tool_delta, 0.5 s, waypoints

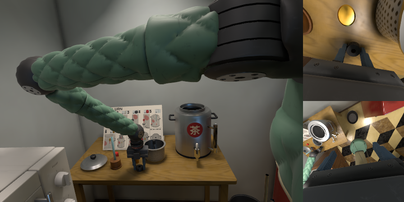R 552 -110 834, 0 100 0, 97 0 -26, 110. L -112 576 800, 0 100 0, 100 0 -6, 40. Base. Camera 595, -2 25 97, 100 8 0

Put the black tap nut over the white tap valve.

R499500500 L478554419500500497460 B500500500
